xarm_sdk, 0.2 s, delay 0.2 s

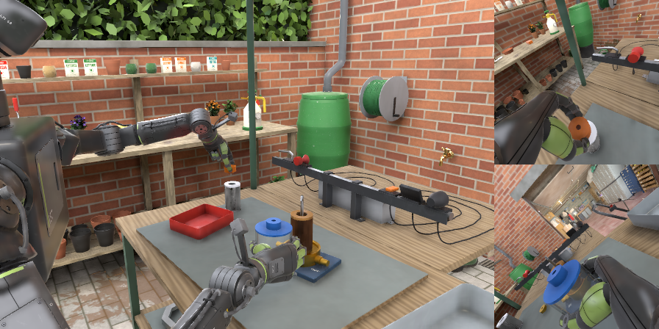R 537 2 136, 20 96 -18, 98 -21 0, 75, tips 15 2 124, 21 92 125, 4 92 125, -13 93 122, -27 91 109. L 571 524 181, 33 -11 -94, -30 -95 0, 35, tips 16 -20 124, 24 -70 125, 7 -71 125, -10 -43 56, -22 -42 51. Base. Camera 255 -746 540, 28 92 -26, 96 -29 -3
right.set_servo_cartesian([536.6, 2.4, 135.5, -179.2, -79.9, 77.2])
right.set_gripper_position(668)
right.move_thumb(15.1, 1.5, 124.1)
right.move_index(20.9, 91.5, 125.5)
right.move_middle(4.1, 92.4, 125.3)
right.move_ring(-12.5, 93.4, 121.6)
right.move_little(-27.5, 91.2, 108.5)
left.set_servo_cartesian([570.8, 524.5, 180.9, 179.9, -20.3, -17.4])
left.set_gripper_position(310)
left.move_thumb(15.6, -20.1, 124.2)
left.move_index(23.6, -69.5, 125.4)
left.move_middle(6.6, -70.8, 125.5)
left.move_ring(-10.3, -43.1, 56.0)
left.move_little(-21.8, -41.7, 50.9)
base.move(0.0, 0.0, 0.0)

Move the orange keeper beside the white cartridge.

right.set_servo_cartesian([536.6, 2.2, 135.9, -179.3, -79.9, 77.3])
right.set_gripper_position(535)
right.move_thumb(15.3, 34.5, 121.2)
right.move_index(20.1, 74.1, 125.6)
right.move_middle(4.8, 83.5, 125.2)
right.move_ring(-12.4, 88.0, 121.9)
right.move_little(-26.8, 88.4, 109.4)
left.set_servo_cartesian([566.7, 545.7, 158.1, 180.2, -20.0, -14.8])
left.set_gripper_position(173)
left.move_thumb(16.1, -31.1, 122.2)
left.move_index(22.8, -64.3, 124.2)
left.move_middle(6.4, -65.0, 123.2)
left.move_ring(-10.4, -43.4, 55.9)
left.move_little(-21.0, -40.9, 51.5)
base.move(-0.1, 0.0, 0.0)
